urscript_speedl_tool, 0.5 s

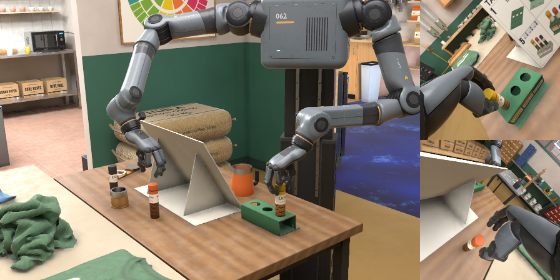R -205 495 1463, -1 100 0, 78 1 -63, 54, tips 17 12 124, 27 82 125, 6 82 124, -13 40 67. L 191 524 1344, 0 100 -1, 95 0 30, 21, tips 18 -27 123, 25 -65 125, 6 -63 124, -14 -43 57. Base. Camera 1459, -1 26 96, 100 3 0

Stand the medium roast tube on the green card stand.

speedl(in_tool([0.000, 0.000, 0.000, 0.00, 0.00, 0.00]), a=5) # right
rq_move(111) # right
set_thumb([0.000, 0.000, 0.000]) # right
set_index([0.000, 0.000, 0.000]) # right
set_middle([0.000, 0.000, 0.000]) # right
set_ring([0.000, 0.000, 0.000]) # right
speedl(in_tool([0.000, 0.001, 0.024, 0.00, 0.00, 0.00]), a=5) # left
rq_move(238) # left
set_thumb([0.000, 0.000, 0.000]) # left
set_index([0.000, 0.000, 0.000]) # left
set_middle([0.000, 0.000, 0.000]) # left
set_ring([0.000, 0.000, 0.000]) # left
set_base([0.000, 0.000, 0.000])
